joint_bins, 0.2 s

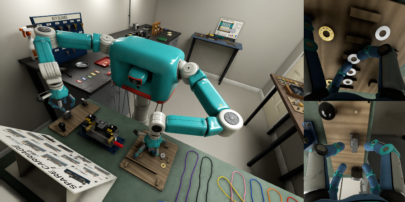R joints 81 66 -80 110 -86 80 14, 433 -257 105, -1 0 -100, -69 -72 0, 52, tips 0 -33 123, 33 0 123, 0 33 123, -32 0 123. L joints 56 62 -66 122 -105 84 -52, 370 248 15, 0 0 -100, -53 -85 0, 17, tips 0 15 111, 88 0 115, 0 -15 111, -90 0 113. Torso joints 499. Base. Camera 750 343 661, -73 -26 -64, -43 89 14

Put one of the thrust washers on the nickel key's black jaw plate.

128 128 128 128 128 128 128 105 128 128 128 128 128 128 128 128 128 128 128 128 130 129 130 129 131 130 128 4 128 128 128 128 128 128 128 128 128 131 128 130 128 128 128 128
